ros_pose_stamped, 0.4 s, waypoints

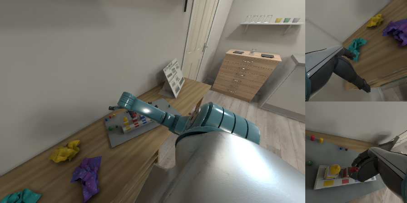R 458 -424 890, 0 0 -100, 43 -90 0, 18, tips 15 30 124, 24 62 125, 5 63 125. L 374 179 914, -6 0 -100, -100 0 6, 96, tips 15 12 123, 21 -106 124, 4 -106 125. Base. Head -60 38. Camera 114 -75 1370, 39 -68 -61, -87 -50 0
right_pose: {position: {x: 0.4585, y: -0.4237, z: 0.8902}, orientation: {x: 0.976, y: 0.220, z: 0.002, w: 0.000}}
right_gripper: {position: 0.0179}
right_thumb: {thumb_x: 0.0153, thumb_y: 0.0299, thumb_z: 0.1240}
right_index: {index_x: 0.0236, index_y: 0.0621, index_z: 0.1249}
right_middle: {middle_x: 0.0054, middle_y: 0.0634, middle_z: 0.1250}
left_pose: {position: {x: 0.3736, y: 0.1789, z: 0.9140}, orientation: {x: 0.707, y: -0.707, z: -0.022, w: 0.021}}
left_gripper: {position: 0.0960}
left_thumb: {thumb_x: 0.0151, thumb_y: 0.0120, thumb_z: 0.1231}
left_index: {index_x: 0.0212, index_y: -0.1057, index_z: 0.1242}
left_middle: {middle_x: 0.0041, middle_y: -0.1062, middle_z: 0.1253}
base: {forward: 0.0000, left: 0.0000, turn_left: 0.000}
head: {pan: -1.048, tilt: 0.662}

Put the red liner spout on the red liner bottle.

right_pose: {position: {x: 0.4579, y: -0.4222, z: 0.8886}, orientation: {x: 0.993, y: 0.115, z: -0.002, w: 0.002}}
right_gripper: {position: 0.0031}
right_thumb: {thumb_x: 0.0159, thumb_y: 0.0429, thumb_z: 0.1200}
right_index: {index_x: 0.0227, index_y: 0.0579, index_z: 0.1240}
right_middle: {middle_x: 0.0064, middle_y: 0.0544, middle_z: 0.1220}
left_pose: {position: {x: 0.3738, y: 0.1788, z: 0.9141}, orientation: {x: 0.707, y: -0.707, z: -0.022, w: 0.021}}
base: {forward: -0.0001, left: -0.0002, turn_left: 0.000}
